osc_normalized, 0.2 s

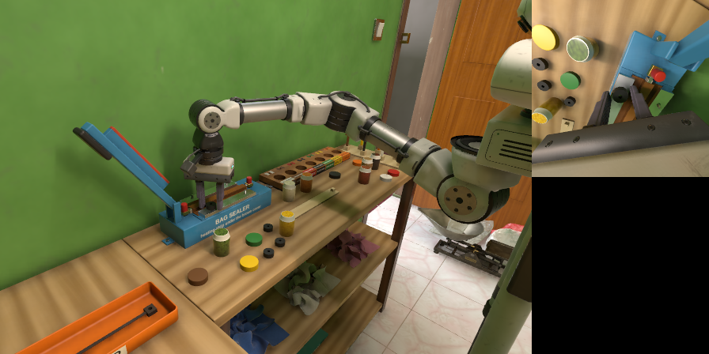R 728 303 84, 1 -2 -100, 82 58 0, 35. Base. Camera 149 743 495, 61 -67 -42, -73 -68 4

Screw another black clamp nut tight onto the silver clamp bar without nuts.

[-0.031, -0.003, 0.108, -0.006, -0.008, 0.020, 0.37, 0.000, 0.000, 0.000]
